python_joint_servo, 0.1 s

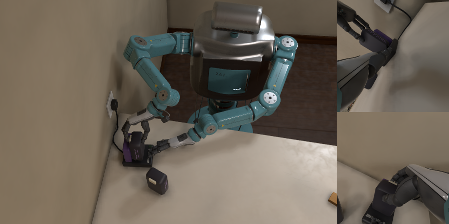R joints 140 37 -122 86 71 -96 135, 636 -364 1097, 44 -10 -89, 2 -99 12, 40, tips 18 19 124, 21 74 126, 4 74 125. L joints 92 -11 -84 56 61 -31 5, 609 -234 930, 36 -27 -90, -33 86 -39, 30, tips 56 -104 75, 27 -145 95, 5 -153 102. Torso joints 216. Camera 1391 -99 2321, -59 -10 -80, -12 99 -3
right.servo_j([2.439, 0.644, -2.130, 1.506, 1.232, -1.676, 2.354])
right.gripper.move(0.040)
right.move_thumb(0.018, 0.019, 0.124)
right.move_index(0.021, 0.074, 0.126)
right.move_middle(0.004, 0.074, 0.125)
left.servo_j([1.612, -0.184, -1.467, 0.983, 1.072, -0.545, 0.079])
left.gripper.move(0.030)
left.move_thumb(0.056, -0.104, 0.075)
left.move_index(0.027, -0.145, 0.095)
left.move_middle(0.005, -0.153, 0.102)
torso.move(0.216)

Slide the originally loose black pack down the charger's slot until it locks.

right.servo_j([2.440, 0.640, -2.126, 1.490, 1.234, -1.676, 2.340])
right.gripper.move(0.026)
right.move_thumb(0.021, 0.062, 0.107)
right.move_index(0.020, 0.045, 0.116)
right.move_middle(0.004, 0.057, 0.120)
left.servo_j([1.619, -0.227, -1.498, 0.912, 1.134, -0.608, 0.003])
left.gripper.move(0.015)
left.move_index(0.034, -0.113, 0.119)
left.move_middle(0.006, -0.147, 0.109)
torso.move(0.215)
